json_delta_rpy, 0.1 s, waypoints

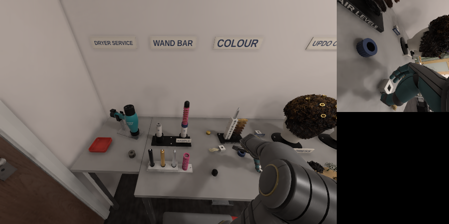R 344 -294 26, -34 -21 -92, 52 -85 0, 40, tips 13 13 104, 18 66 105, 3 66 105. Base. Camera 27 161 576, 82 3 -58, 3 -100 0

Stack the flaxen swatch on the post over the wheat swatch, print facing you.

{"arm": {"position": {"x": -4.2, "y": -2.4, "z": -8.8}, "rotation": {"roll": 0.0, "pitch": 0.1, "yaw": 0.0}, "grip": 0.24, "thumb": {"thumb_x": 0.0, "thumb_y": 10.3, "thumb_z": 0.0}, "index": {"index_x": 0.0, "index_y": -10.8, "index_z": 0.0}, "middle": {"middle_x": 0.0, "middle_y": -10.3, "middle_z": 0.0}}, "base": {"forward": 0.0, "left": 0.9, "turn_left": 0.0}}
